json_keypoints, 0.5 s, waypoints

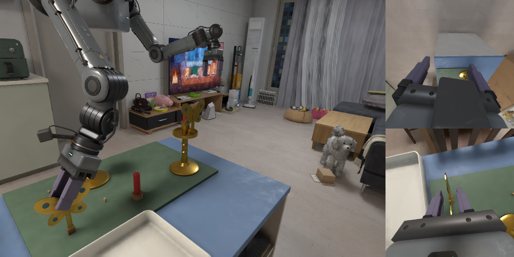R 108 -780 115, -38 -39 -84, -72 69 1, 34. L 536 -19 332, -2 -17 -98, 61 -78 12, 94. Base. Camera 379 -1208 456, 6 94 -34, 100 -4 5
{"right": {"points": [153.4, -733.4, 216.4, 127.5, -798.4, 115.3, 88.6, -761.0, 115.6]}, "left": {"points": [539.0, 1.8, 450.0, 570.9, -63.4, 338.7, 501.3, 25.8, 324.9]}, "base": [0.0, 0.0, 0.000]}

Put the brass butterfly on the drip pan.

{"right": {"points": [153.7, -733.4, 200.0, 127.9, -798.7, 98.9, 89.0, -761.3, 99.1]}, "left": {"points": [539.0, 1.8, 450.0, 570.9, -63.5, 338.7, 501.3, 25.7, 324.9]}}
